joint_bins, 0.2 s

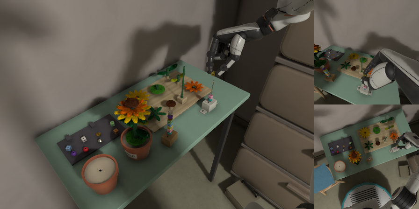R joints 59 42 76 -105 -89 135, 520 -400 944, -3 50 -86, 100 6 0, 1, tips 22 50 176, 23 80 178, 10 64 89, -14 61 80, -31 59 73. Torso joints 497. Base. Camera 156 181 1368, 57 -48 -67, -65 -76 -2

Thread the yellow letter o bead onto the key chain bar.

130 132 127 128 130 124 0 128 128 129 128 128 128 128 128 128 128 128 128 128 128 128 128 128 128 128
